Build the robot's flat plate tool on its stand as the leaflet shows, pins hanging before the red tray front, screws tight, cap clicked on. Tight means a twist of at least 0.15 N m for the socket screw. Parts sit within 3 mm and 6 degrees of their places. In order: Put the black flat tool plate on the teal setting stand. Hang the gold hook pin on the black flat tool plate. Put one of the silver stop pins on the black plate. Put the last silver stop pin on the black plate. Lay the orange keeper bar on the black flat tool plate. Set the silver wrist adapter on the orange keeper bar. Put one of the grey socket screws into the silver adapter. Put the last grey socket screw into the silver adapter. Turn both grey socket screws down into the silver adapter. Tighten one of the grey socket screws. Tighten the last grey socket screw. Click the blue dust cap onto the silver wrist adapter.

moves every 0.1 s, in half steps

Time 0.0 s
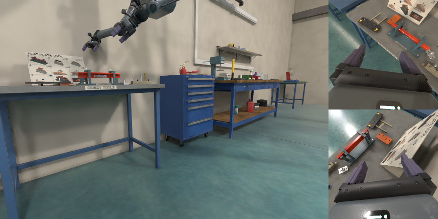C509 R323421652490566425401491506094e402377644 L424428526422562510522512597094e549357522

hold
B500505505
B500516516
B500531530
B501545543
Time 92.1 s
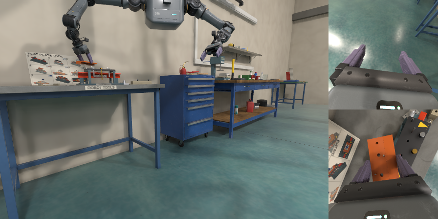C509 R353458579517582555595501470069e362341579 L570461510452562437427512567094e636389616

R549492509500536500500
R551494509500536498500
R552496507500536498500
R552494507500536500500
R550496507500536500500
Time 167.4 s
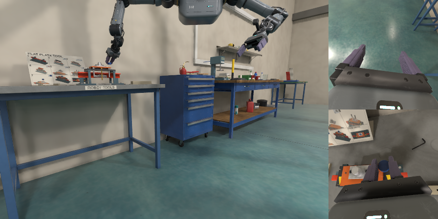C509 R384455599444564552567500574031e424340588 L608461467438562451446512583094e698389552

R437470433500480502500
R445484441500482500500
R459496454500486500500
R479500475
R493500492
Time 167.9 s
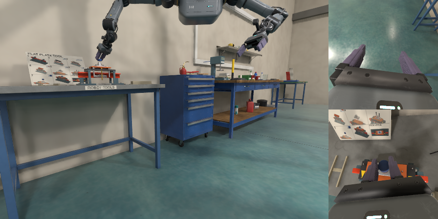C509 R371451585437564543556500583031e424340588 L608461467438562451446512583094e698389552

R500500500500498500500
hold
hold
R500508500
R500516500498500500500
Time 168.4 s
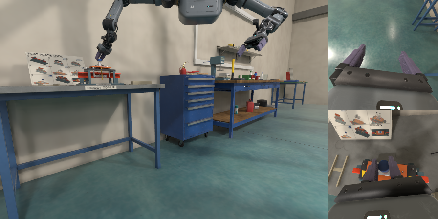C509 R371452585436564543556500583031e424340588 L608461467438562451446512584094e698389552

R500518500
R500516500
R500516500
R500516500500500498500
R500514500
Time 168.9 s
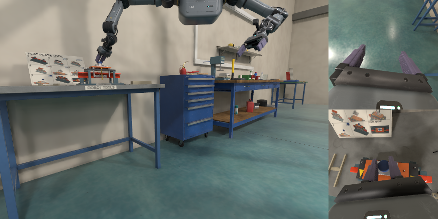C509 R371456585437564543556500583031e424343587 L608461467438562451446512583094e698389552

R502516498
hold
R502514500
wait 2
R502510500
R502504500
R502502500
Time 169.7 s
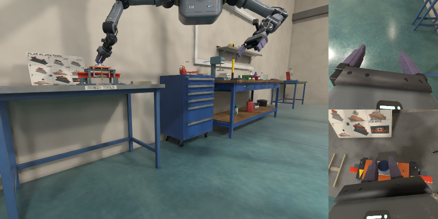C509 R371456585436564543556500583031e424344587 L607461467438562451446512584094e698389552

R502498500
hold
hold
R502500500
R502502500500500500515
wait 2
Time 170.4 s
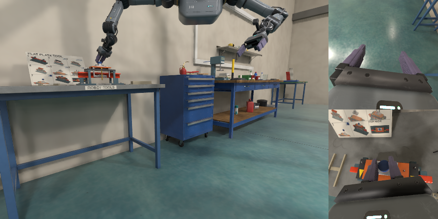C509 R371456585437565542556500583031e424344587 L607461467438561451446512583094e698389552

hold
hold
hold
R498494500
R498472500
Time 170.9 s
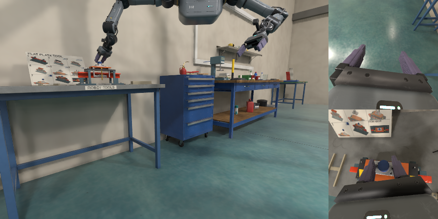C509 R371455585437565542556500583046e424343587 L608461467438562451446512584094e698389552

R498444498
R498422500
R500412500e508428518
R500420500
R500438502
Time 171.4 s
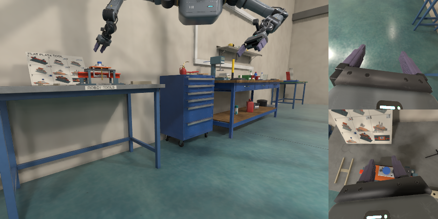C509 R371435585437565542555500583046e426326591 L608461467438562451446512584094e698390552

R500466502
R500490500
hold
hold
R500500500
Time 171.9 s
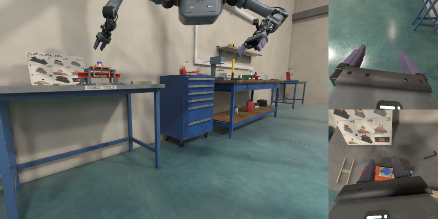C509 R371432585437565542556500583046e426323592 L608461467438562451446512583094e698389552

hold
hold
hold
hold
hold
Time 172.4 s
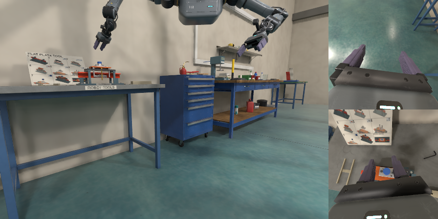C509 R371432585437565542556500583046e426323592 L608461467438562451446512583094e698390552

done
